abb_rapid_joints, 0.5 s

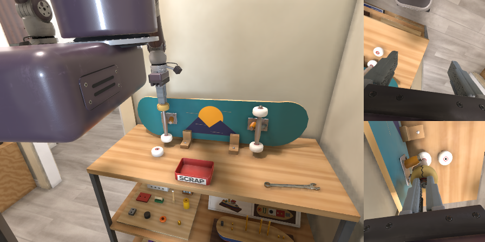R joints -8 68 16 54 0 42 -73, 569 -118 229, -1 0 -100, -99 15 1, 12. L joints -8 15 32 122 0 12 9, 328 150 351, 0 0 -100, 0 100 0, 94. Torso joints 932. Base. Camera -231 -328 495, 90 15 -41, 13 -99 -6
T_ROB_R: MoveAbsJ [-8.0,68.4,16.2,54.1,-0.3,41.9,-73.4], vmax, fine, tool0;
T_ROB_R: g_MoveTo 12.5;
T_ROB_L: MoveAbsJ [-8.4,14.7,31.9,121.7,-0.2,11.7,8.6], vmax, fine, tool0;
T_ROB_L: g_MoveTo 94.0;
Set_torso [932.2];
Set_base [0.0,0.0,0.0];

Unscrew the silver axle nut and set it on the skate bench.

T_ROB_R: MoveAbsJ [-8.0,68.0,16.5,54.2,-0.6,41.7,-135.6], vmax, fine, tool0;
T_ROB_R: g_MoveTo 8.8;
Set_base [0.0,-0.2,0.0];
